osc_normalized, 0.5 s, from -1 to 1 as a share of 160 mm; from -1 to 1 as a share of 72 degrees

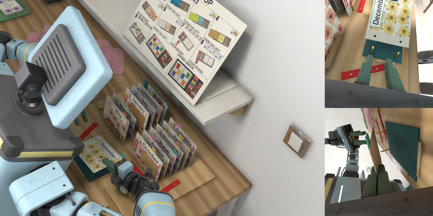R 334 -94 88, -18 96 -20, 0 -21 -98, 1. L 346 117 94, 0 -73 -68, -100 -1 0, 24. Base. Camera -156 -919 1380, 45 53 -72, 82 -56 10

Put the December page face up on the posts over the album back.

[-0.011, 0.083, -0.006, 0.002, 0.003, -0.001, 1.00, 0.000, 0.000, 0.000, 0.003, -0.005, 0.001, 0.56, 0.000, 0.000, 0.000]
